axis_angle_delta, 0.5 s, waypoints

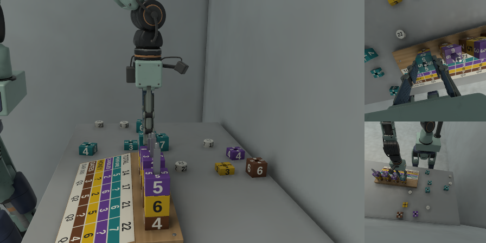R 436 -205 939, 1 0 -100, -9 -100 0, 43. Base. Camera 308 -993 1197, 25 93 -27, 97 -25 4

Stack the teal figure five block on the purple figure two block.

position: 0.0 0.0 -0.5; rotation: -0.70 -0.72 0.02 0.2; gripper: 5.8
base: 0.0 0.0 0.0
